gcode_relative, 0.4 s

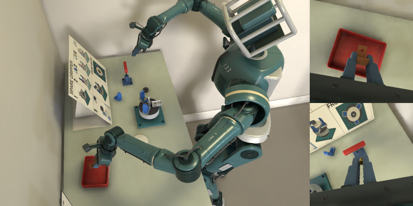R 564 -174 1060, 51 5 -86, 11 -99 1, 9. L 599 410 946, 45 15 -88, 31 -95 0, 20. Base. Camera 249 908 2006, 12 -63 -77, -98 -18 -1

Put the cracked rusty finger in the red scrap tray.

T1 G91 G1 X0.0 Y0.0 Z0.0 A0.0 B0.0 C0.0 S0.0
T2 G91 G1 X-5.9 Y2.6 Z-33.4 A-0.5 B0.0 C0.5 S8.1
